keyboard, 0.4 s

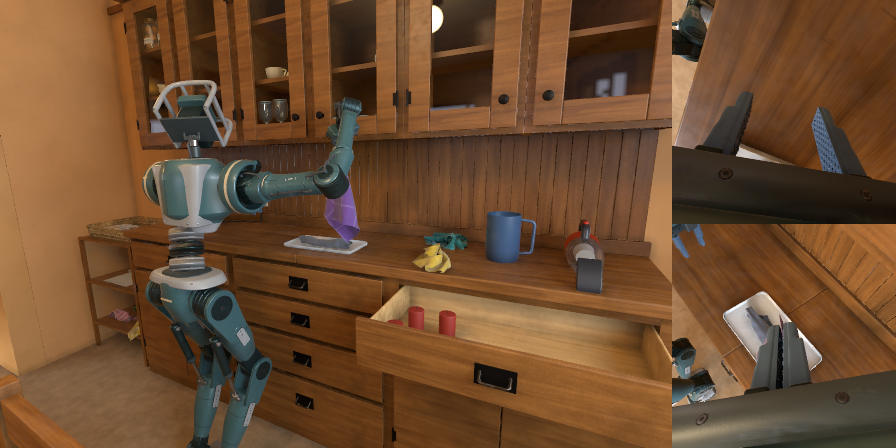R 4 -9 1423, -23 61 76, 83 -28 48, 2. L -382 270 1707, 0 100 0, 24 0 97, 56. Base. Camera 599, -1 20 98, 100 3 0

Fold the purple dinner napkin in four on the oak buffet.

B -6 64 0.5
